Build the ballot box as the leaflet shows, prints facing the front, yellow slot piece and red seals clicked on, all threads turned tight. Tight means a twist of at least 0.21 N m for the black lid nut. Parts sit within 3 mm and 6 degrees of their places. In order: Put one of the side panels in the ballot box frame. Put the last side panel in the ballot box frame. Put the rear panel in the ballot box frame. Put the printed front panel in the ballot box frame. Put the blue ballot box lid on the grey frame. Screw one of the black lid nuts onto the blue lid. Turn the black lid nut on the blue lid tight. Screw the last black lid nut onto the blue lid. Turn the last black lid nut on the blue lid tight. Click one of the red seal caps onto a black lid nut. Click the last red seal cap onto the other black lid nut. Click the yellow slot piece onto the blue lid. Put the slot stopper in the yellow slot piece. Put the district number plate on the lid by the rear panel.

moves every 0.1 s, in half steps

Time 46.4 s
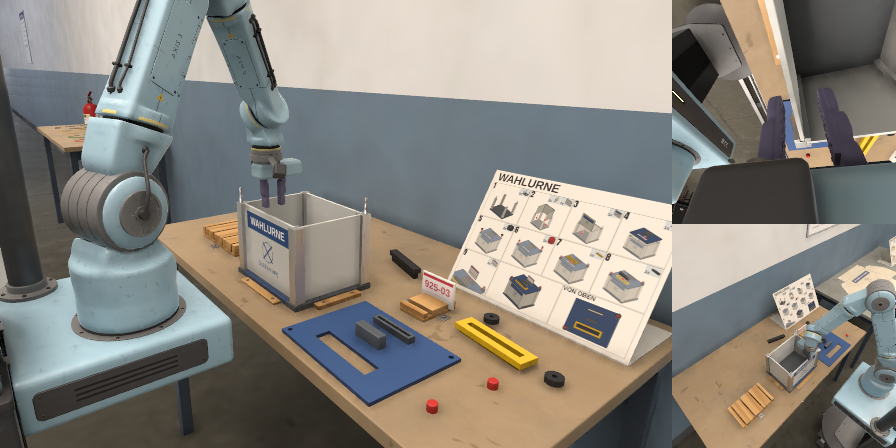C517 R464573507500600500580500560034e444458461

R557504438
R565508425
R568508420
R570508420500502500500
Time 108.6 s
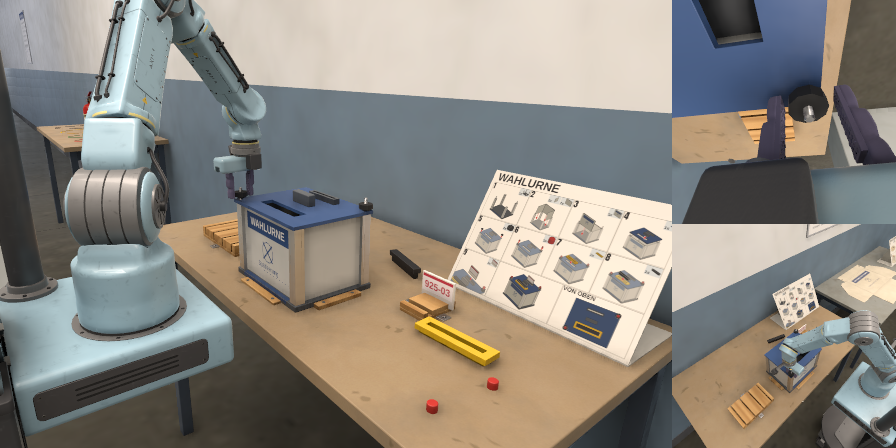C517 R445575539499600500435499424040e419469485

R484500510498384500500
R481500505500384500500
R482500501500384500500
R480500497500384500500
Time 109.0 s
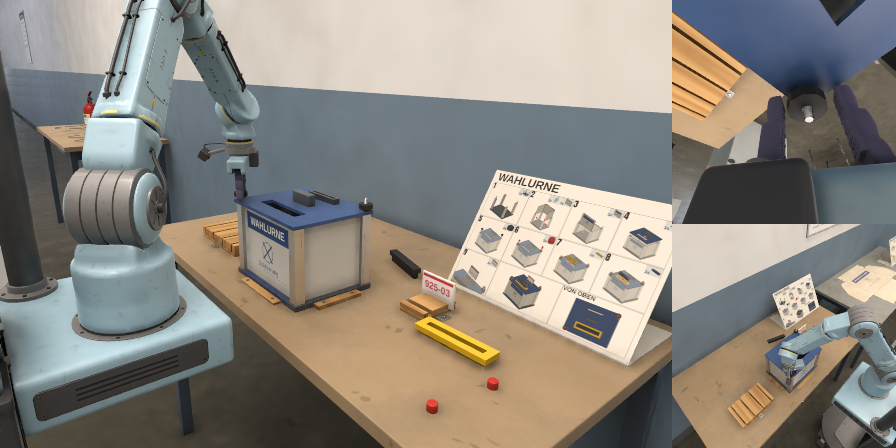C517 R442574540500600499507499400040e425467483

R483500493500384500500
R484500487500384500500
R488500486498384500500
R490500484498382500500
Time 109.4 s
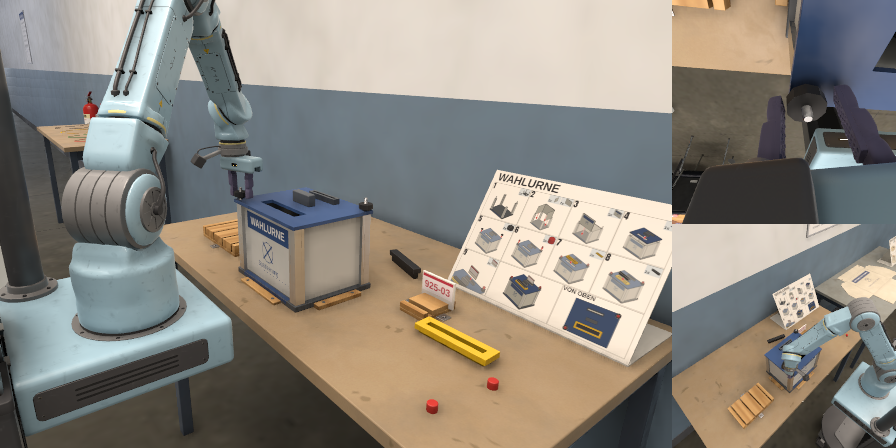C517 R438574538500600500588500452040e432466480

R495502481500384500500
R499502480500384500500
R503500482500384500500
R507500483500388500500
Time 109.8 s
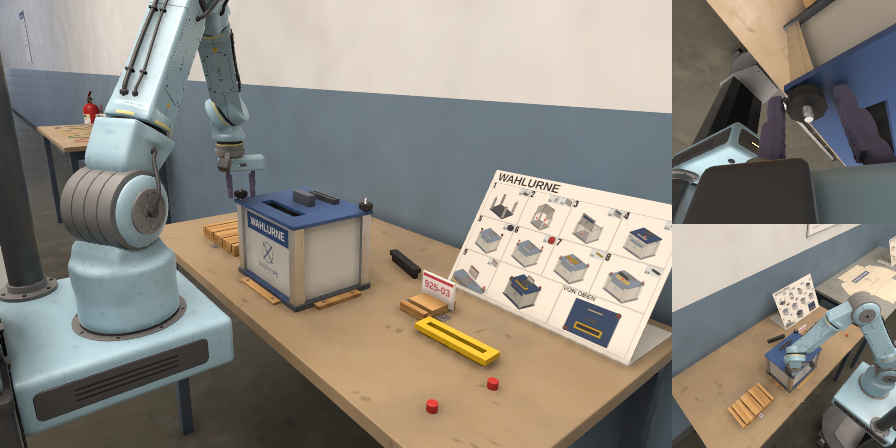C517 R438575534500600500592500539040e440465477

R510500485500388500500
R514500488500388500500
R516500490500390500500
R517500493500392500500
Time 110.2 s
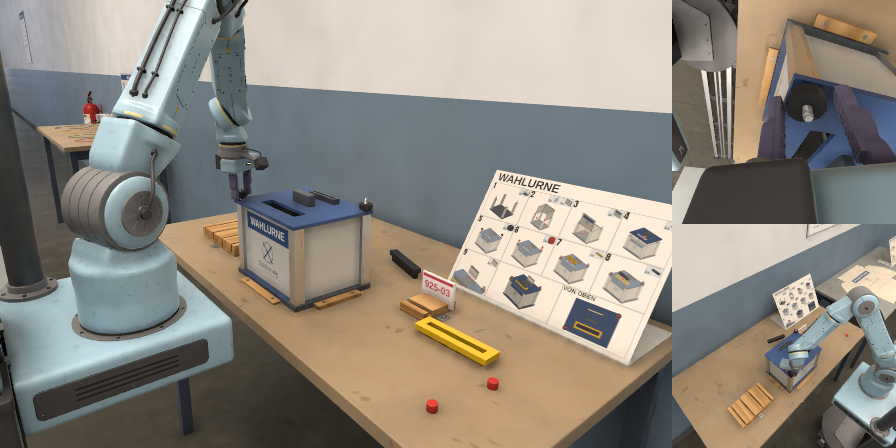C517 R441574531500600501532499595040e449465473

R517502497500392500500
R516502503498394502500
R515500506498396500500
R513500508500410500500
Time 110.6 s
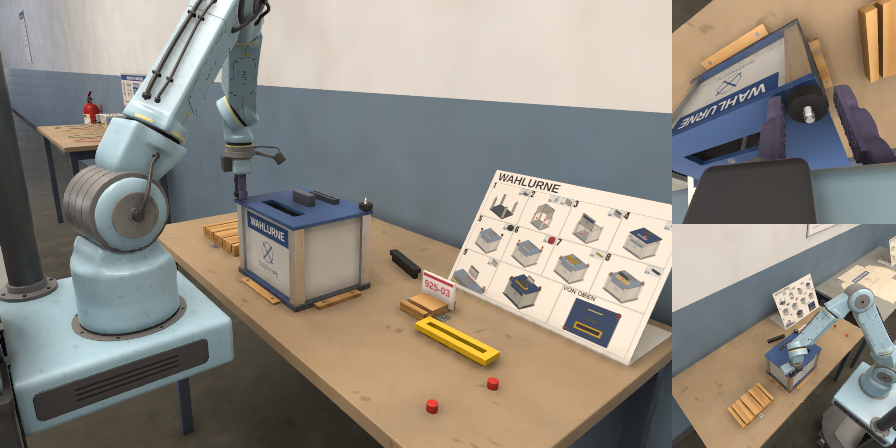C517 R444574532499600500453499588040e459469472

R507500507500430502500
R503500507500460500500
R499500504500486500460
R498500502
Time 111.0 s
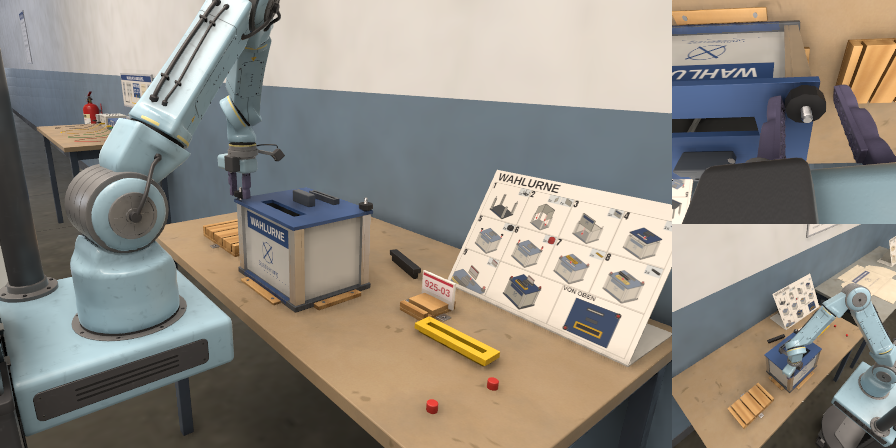C517 R445574533499600500426499567038e463471472

hold
hold
hold
hold
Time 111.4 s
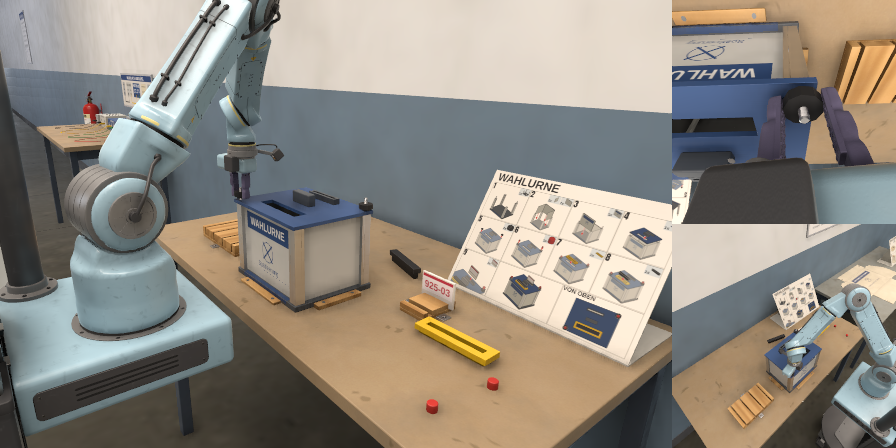C517 R445574533499600500426499567030e463471472

R498500498500526500500
R497500495500554500500
R493500495500580500500
R488498496500598500500
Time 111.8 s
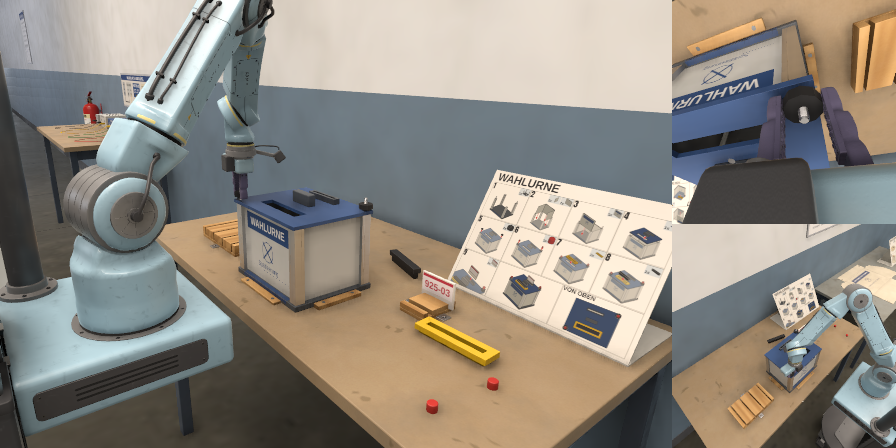C517 R444574532499600500454499589030e459469473

R488498498500608500500
R488498500500608500500
R488498502500608500500
R489498506500610500500
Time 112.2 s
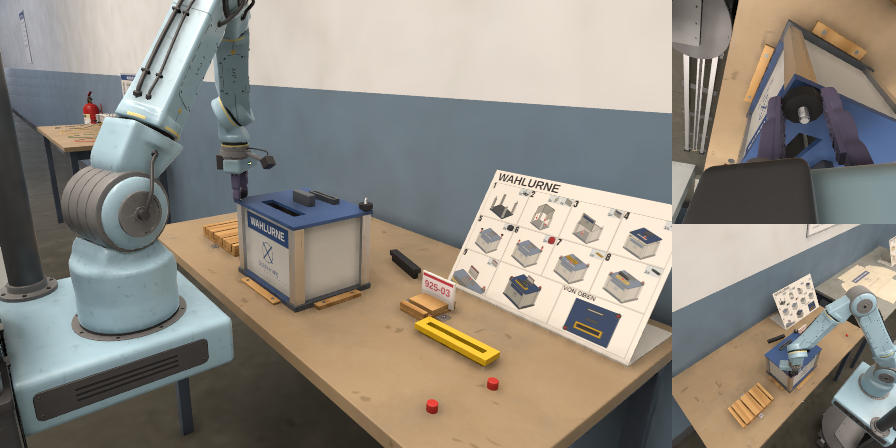C517 R441575532499600501524500597030e449466474

R491498509500612500500
R492498511500612500500
R494498511500612500500
R498498514500614500500
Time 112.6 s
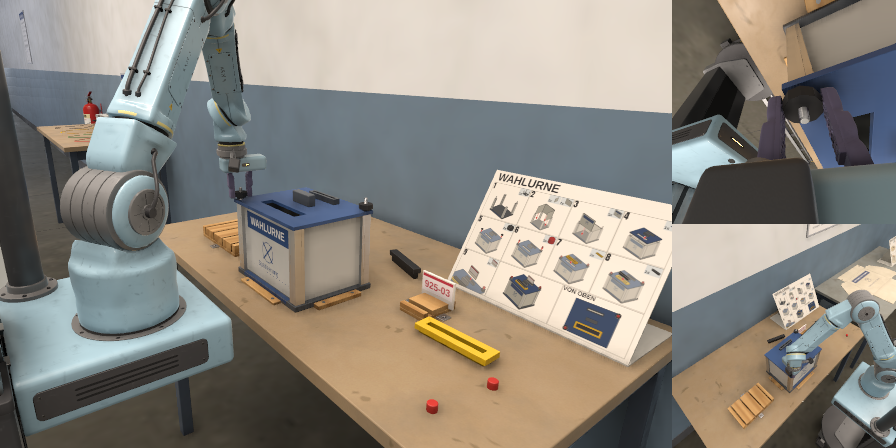C517 R438575535500600500593500536030e440465477

R500498514500616500500
R504498515500616500500
R508496513500618500500
R510496512500618500500
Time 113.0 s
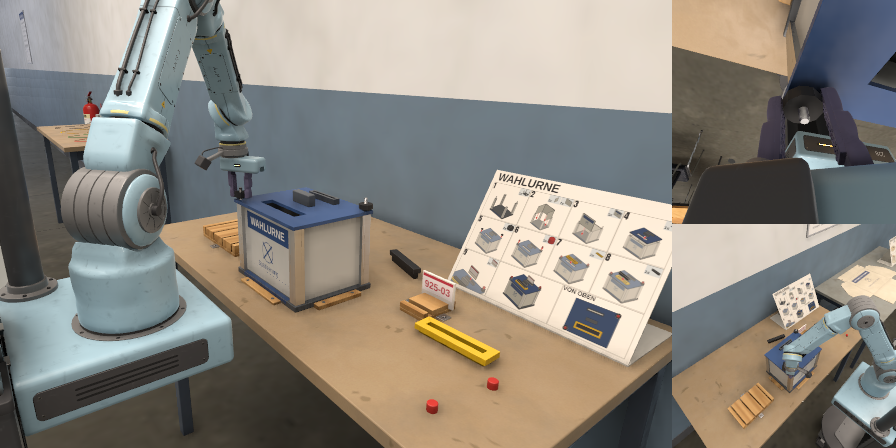C517 R438575537500600500592500460030e433466480

R513496510500618500500
R515496506500618500500
R515496505500616500500
R516496501500616500500
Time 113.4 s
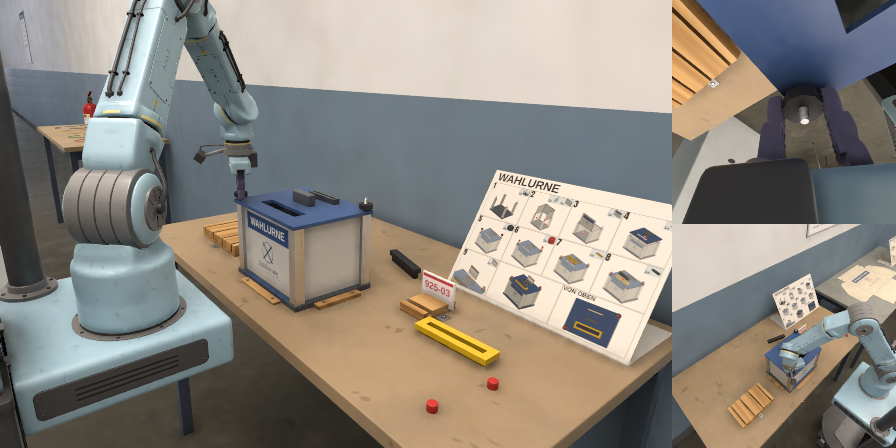C517 R441575539499600499515499401030e426467483

R517496497500616500500
R515496494500618500500
R513496492500616500500
R512496490500614500500
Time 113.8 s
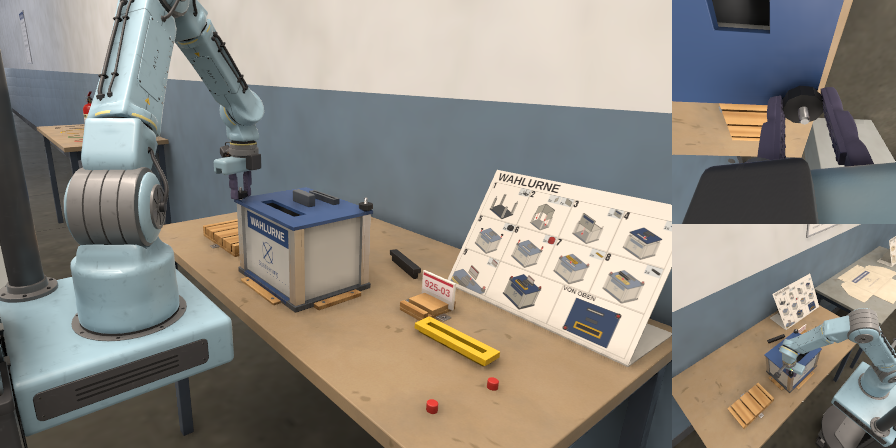C517 R444575538499600499432499426030e419468484

R508496487500618500500
R506496485500618500500
R503496484500616500500
R499496484500616500500
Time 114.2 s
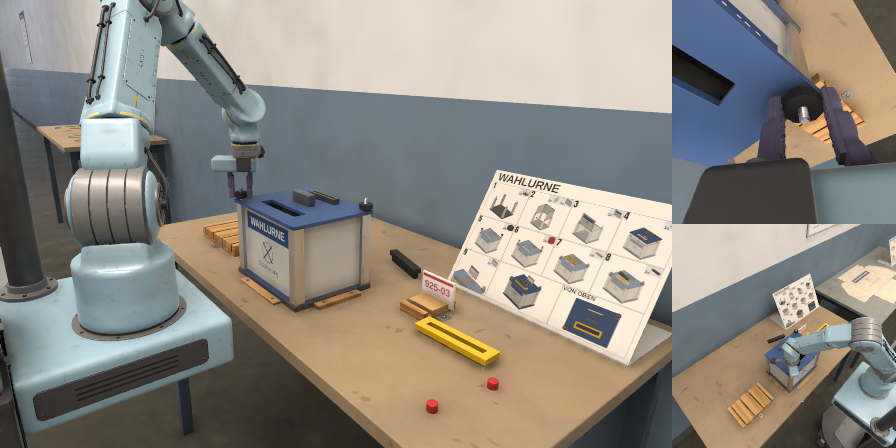C517 R446575536499600500400499496030e410470486

R498496486500606500500
R498496489500584500500
R497496493500554500500
R501496496500524500500
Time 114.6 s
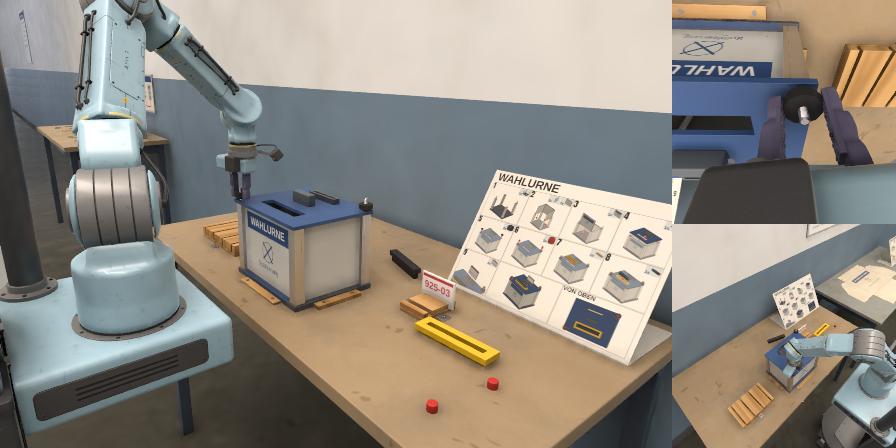C517 R445575533499600500424499565030e402473487

R502496498500506500510
hold
hold
hold
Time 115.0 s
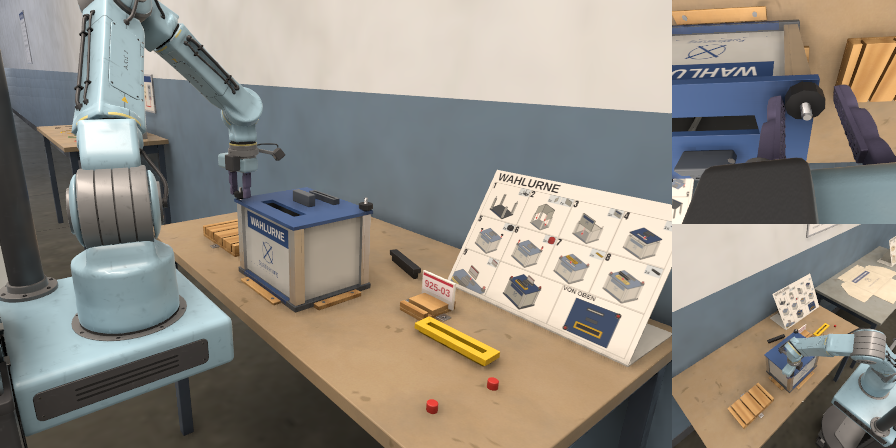C517 R445574533499600500426499567040e402472487

R500500500500488500500
R506500501500464500500
R510500504500434500500
R510502512500406500500
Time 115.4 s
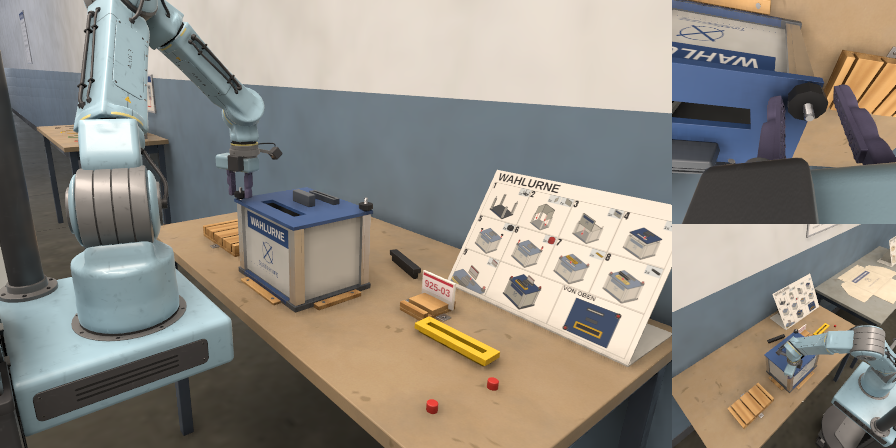C517 R446575534499600500410499544040e406471486

R505500517500390500500
R501500518500384500500
R497500518500384500500
R493500517498384500500
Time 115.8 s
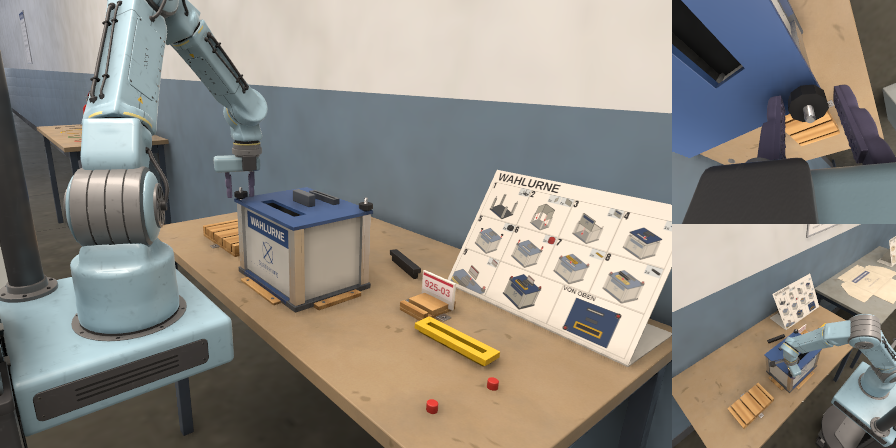C517 R447575537499600500404499471040e416469485

R489500517498384500500
R486500514500382500500
R482500509500382500500
R481500505500384500500
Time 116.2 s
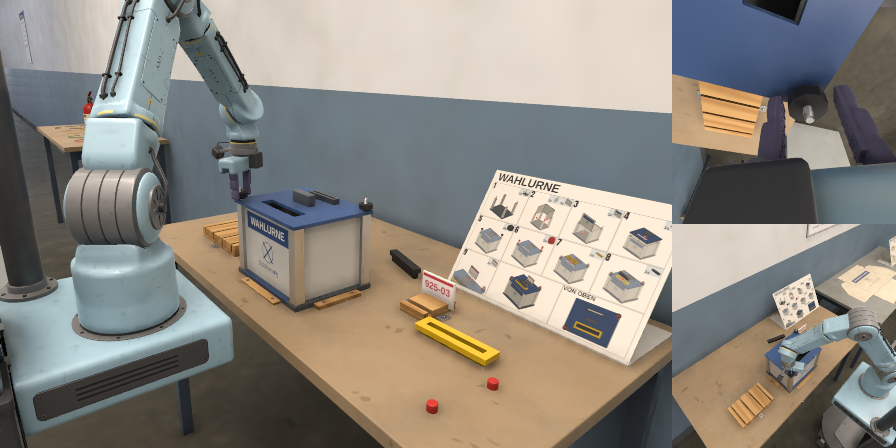C517 R443575540500600499473499404040e423468484

R482500501500384500500
R483500495498384500500
R481500493498384500500
R483500489500384500500
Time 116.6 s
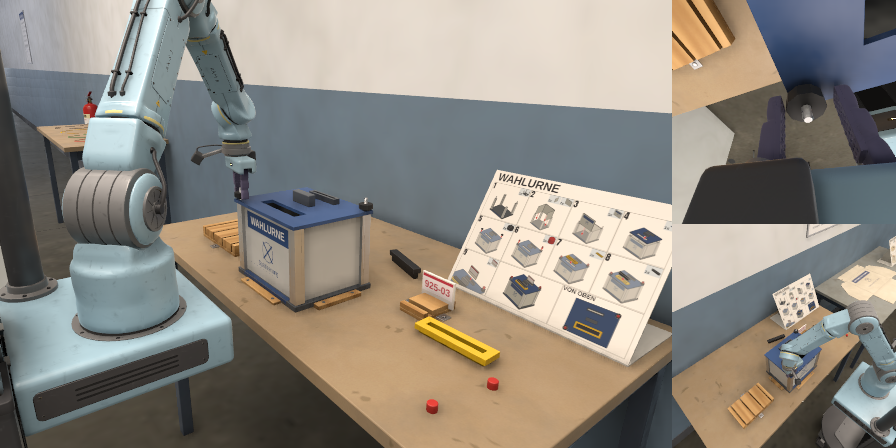C517 R439575540500600499559499419040e429467482

R488500486500384500500
R491500482500382500500
R495502481500382500500
R499500482500384500500
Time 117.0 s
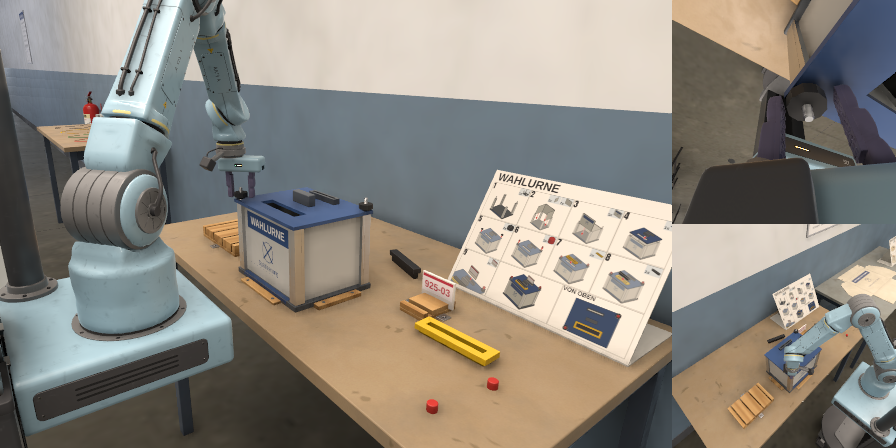C517 R437575537500600500599500484040e436465478

R503500482498384500500
R507500483498386500500
R510500485500390500500
R514500486500390500500
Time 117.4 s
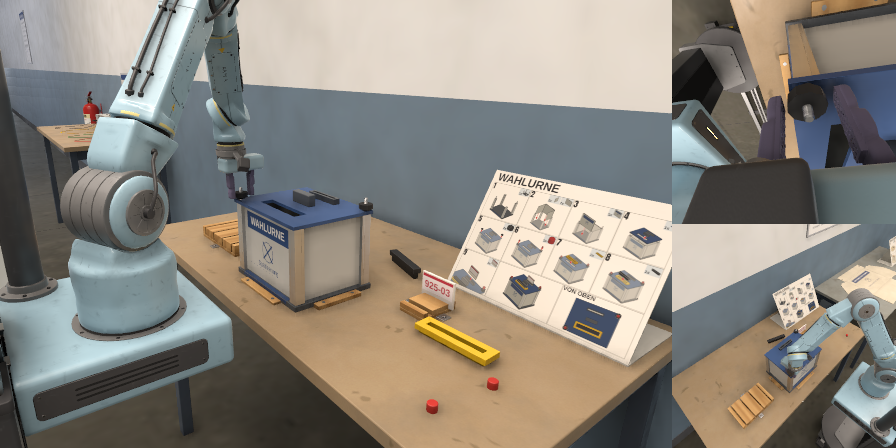C517 R439575532500600501568499573040e445465475

R516502490500390500500
R517502495500392502500
R516500499500394502500
R518500503500394500500
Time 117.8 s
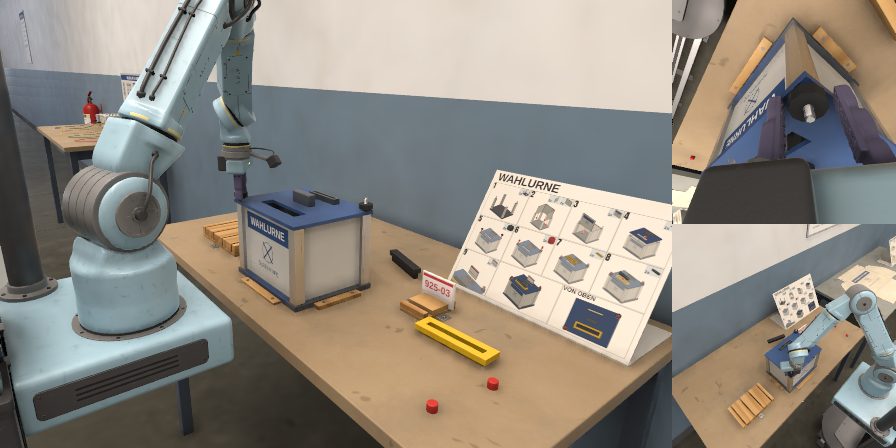C517 R442575531499600501491499600040e455467472

R515500505500394500500
R513500508500410500500
R509500508500432500500
R503502507500458500500
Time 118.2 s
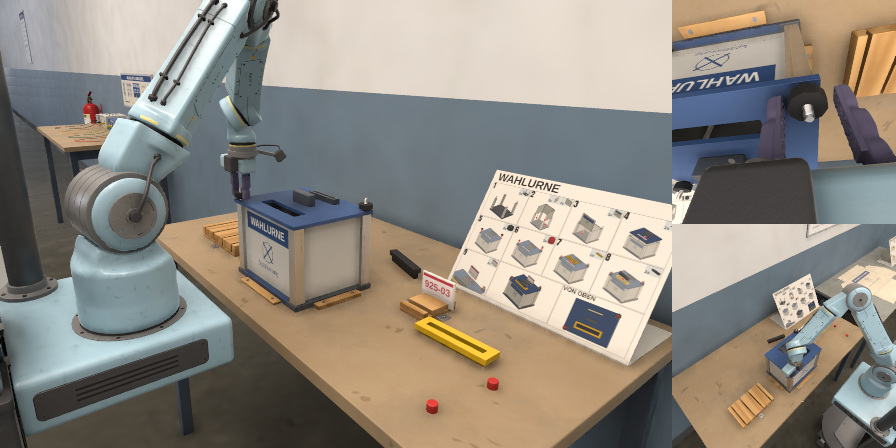C517 R445574533499600501431499572040e463470472

R499502504500484500460
R498500502
hold
hold
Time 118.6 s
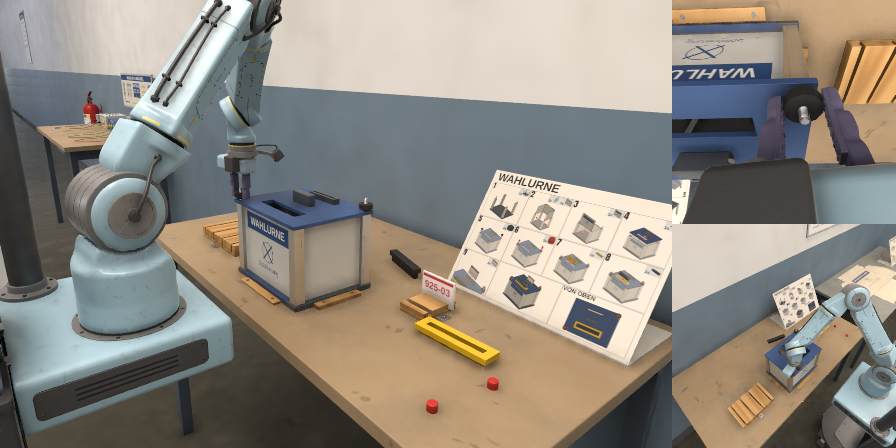C517 R445575533499600501425499567030e463471472

hold
hold
R499498496500528500500
R495498495500556500500
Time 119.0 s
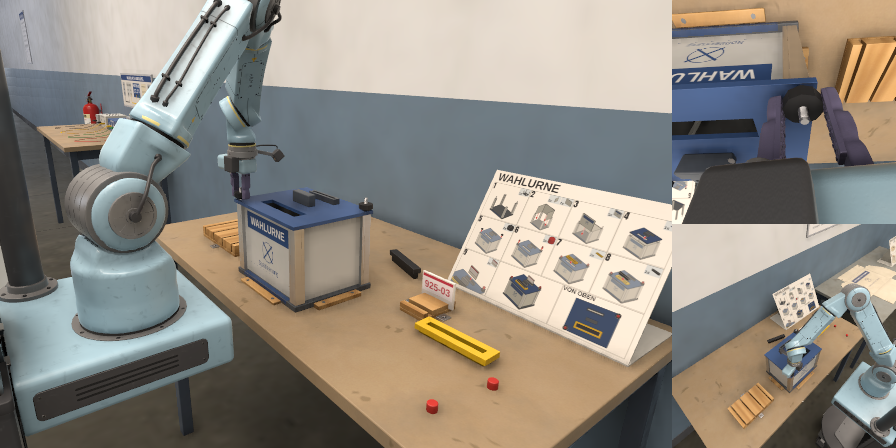C517 R445575533499600501431499573030e462471472

R491498494500580500500
R489498494500598500500
R486498498500606500500
R486498500500608500500
